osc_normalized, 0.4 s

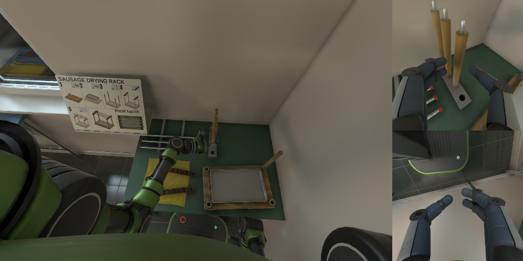R 104 -220 750, 7 0 -100, 100 0 7, 16, tips 0 -18 145, 12 16 146, -12 16 146. L 556 21 1005, 81 -41 -42, -46 -89 0, 40, tips 0 29 145, 12 -28 147, -12 -28 146. Base. Camera 97 13 1825, 49 10 -86, 20 -98 0

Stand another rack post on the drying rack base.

[0.003, -0.001, -0.001, 0.000, 0.000, 0.000, 0.75, 0.000, 0.000, 0.000, 0.000, 0.000, 0.000, 0.000, 0.000, 0.000, 0.131, -0.075, -0.004, -0.003, 0.013, 0.000, 0.58, 0.000, -0.056, -0.008, 0.000, 0.058, -0.006, 0.000, 0.042, -0.001, 0.000, 0.000, 0.000]
